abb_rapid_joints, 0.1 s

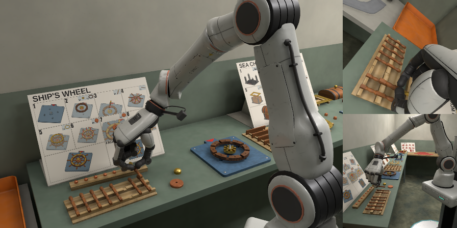R joints 32 18 111 30 63 -128, 554 -149 54, 2 0 -100, 66 75 1, 0, tips 24 54 155, 26 78 157, 10 64 90, -14 60 80, -31 60 73. Torso joints 508. Base. Camera 81 583 603, 39 -84 -38, -91 -42 -1
MoveAbsJ [32.2,18.2,110.7,30.5,63.4,-128.1], vmax, fine, tool0;
g_MoveTo 0.0;
Set_thumb [24.2,54.4,154.7];
Set_index [26.1,77.9,156.7];
Set_middle [9.6,63.7,89.8];
Set_ring [-14.4,59.7,80.0];
Set_little [-31.1,59.6,72.6];
Set_torso [508.2];
Set_base [0.0,0.0,0.0];

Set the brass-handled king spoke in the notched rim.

MoveAbsJ [38.6,21.1,104.9,24.9,70.2,-131.2], vmax, fine, tool0;
Set_thumb [25.2,59.7,152.4];
Set_index [27.2,72.0,153.7];
Set_middle [9.6,63.7,88.8];
Set_ring [-14.4,61.7,79.0];
Set_little [-30.5,59.7,72.2];
